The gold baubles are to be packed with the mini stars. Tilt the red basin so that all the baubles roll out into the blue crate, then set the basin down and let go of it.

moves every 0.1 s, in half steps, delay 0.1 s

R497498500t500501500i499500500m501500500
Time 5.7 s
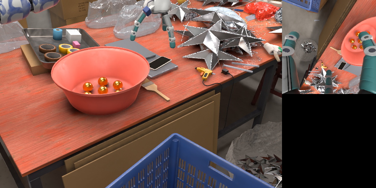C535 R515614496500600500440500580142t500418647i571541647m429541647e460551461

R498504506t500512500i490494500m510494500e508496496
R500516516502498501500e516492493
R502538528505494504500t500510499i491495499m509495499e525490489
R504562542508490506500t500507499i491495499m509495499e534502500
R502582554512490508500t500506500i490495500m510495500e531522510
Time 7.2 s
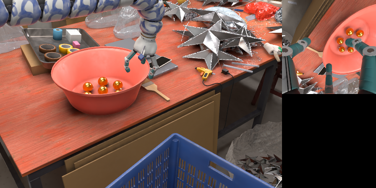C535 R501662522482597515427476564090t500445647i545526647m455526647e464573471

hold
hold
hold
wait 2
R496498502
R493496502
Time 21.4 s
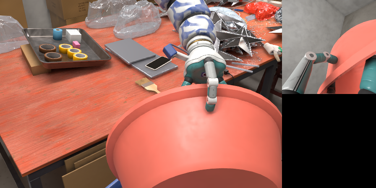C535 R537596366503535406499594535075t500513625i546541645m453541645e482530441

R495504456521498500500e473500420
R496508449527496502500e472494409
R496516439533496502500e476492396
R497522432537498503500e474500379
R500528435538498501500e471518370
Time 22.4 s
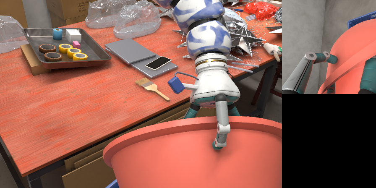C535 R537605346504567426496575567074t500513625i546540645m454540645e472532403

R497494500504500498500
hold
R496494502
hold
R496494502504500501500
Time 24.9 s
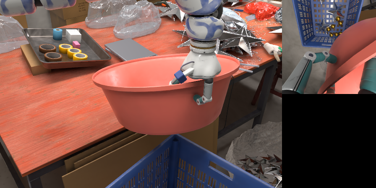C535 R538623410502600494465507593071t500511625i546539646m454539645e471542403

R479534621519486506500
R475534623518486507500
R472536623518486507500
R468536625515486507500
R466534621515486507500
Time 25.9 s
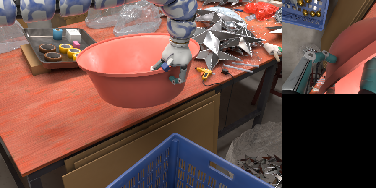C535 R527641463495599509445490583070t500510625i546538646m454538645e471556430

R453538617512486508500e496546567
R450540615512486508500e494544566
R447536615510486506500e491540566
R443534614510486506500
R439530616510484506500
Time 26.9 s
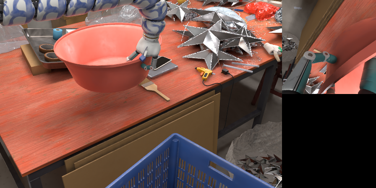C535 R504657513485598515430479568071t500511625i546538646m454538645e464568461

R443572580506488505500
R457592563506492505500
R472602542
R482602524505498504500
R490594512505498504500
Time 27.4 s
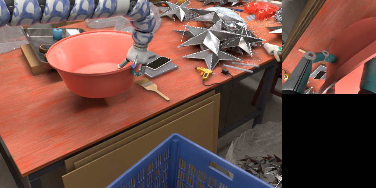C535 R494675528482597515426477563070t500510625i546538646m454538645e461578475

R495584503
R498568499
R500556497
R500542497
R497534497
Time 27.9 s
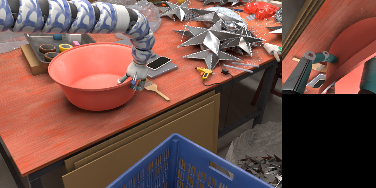C535 R493692529482597515425476562070t500511625i546538646m454538645e460592481

R497524497
R494516500
R496508499
hold
hold
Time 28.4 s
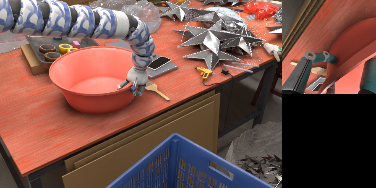C535 R493698529481597515425476562071t500511625i546538646m454538645e460597483

hold
Rt500507494i504499501m496500501
Rt500485511i509505499m491505499
Rt500487508i512506499m488506499
Rt500482512i514506497m486506497
R498500499500500500500t500481510i514499498m491500500
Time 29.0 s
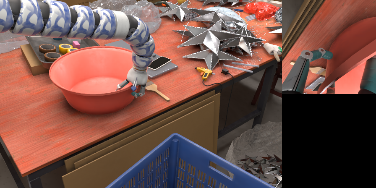C535 R493698529481597516425475562078t500499633i555544645m445544645e460597482

Rt500482509i513492500m496495502
R497496500t500477509i506489503m501491503
Rt500477505i499486504m503490503
R496498499t500476504i490490505m503497501
Rt500476502m501501500
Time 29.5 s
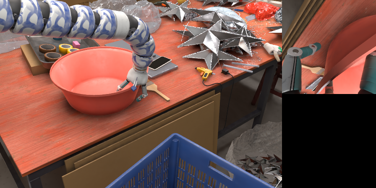C535 R493697529481597516426475562103t500466647i567534647m440535647e460597483

Rt500477499
Rt500482498
Rt500490498m500501499
hold
Rt500500499
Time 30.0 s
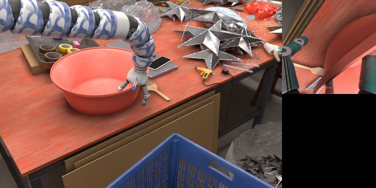C535 R493698529481597516426475562117t500437647i560530649m441538647e460597482

Rt500501499
R498498499t500502499
Rt500502500
hold
Rt500501500
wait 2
R498486499
R500472497
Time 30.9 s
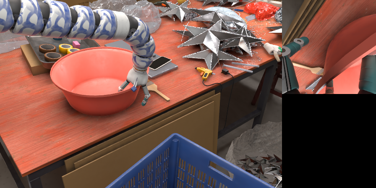C535 R493698529481597516426475562116t500440646i560530649m441538646e460597482

R504442493e503474481
R506416490i500498500e504458474
R513392485
R520376483t500498501m499499501
R524370481t500497501m498498501
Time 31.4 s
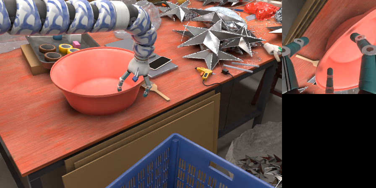C535 R495683527482597516425476562115t500440646i559528649m441538646e460590478

R521374481
R516396484
R509426489m500499500
R505456494
hold
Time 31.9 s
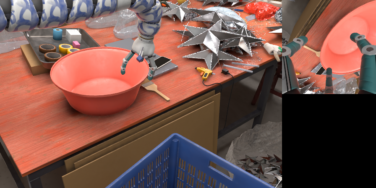C535 R500661524481597516425475562117t500437647i559528649m439536647e462577472

hold
hold
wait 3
R497496503
hold
hold
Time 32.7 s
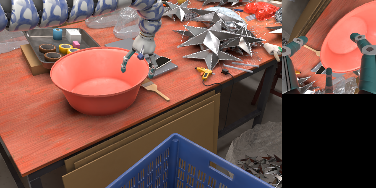C535 R500659523481597516425475562117t500437647i559528649m439536647e462576472

R497498500
hold
hold
hold
hold
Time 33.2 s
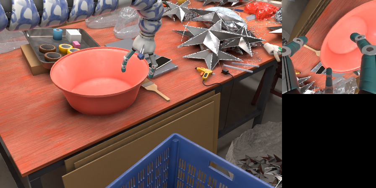C535 R500659524481597516425475562117t500437647i559528649m439536647e462576473

hold
hold
hold
hold
hold
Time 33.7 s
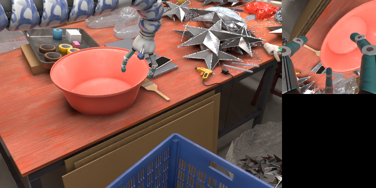C535 R500659524481597516425475562117t500437647i559528649m439536647e462576473

done
